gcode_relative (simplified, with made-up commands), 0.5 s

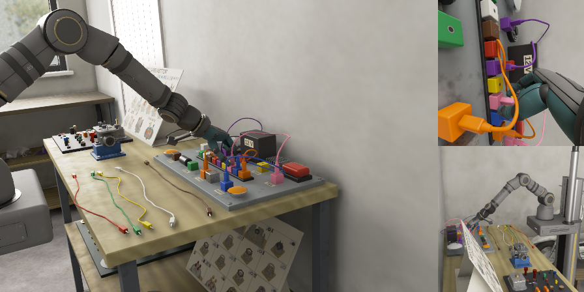R 653 35 50, 26 -48 -84, 91 41 4, 13, tips 13 21 105, 13 57 106, 5 36 61. Base. Camera 135 -881 378, 45 85 -26, 88 -48 -6

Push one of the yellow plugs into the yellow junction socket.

G91 G1 X-9.0 Y4.7 Z43.2 A0.0 B0.0 C0.0 S12.4
M100 (middle) 0.3 -0.1 1.4
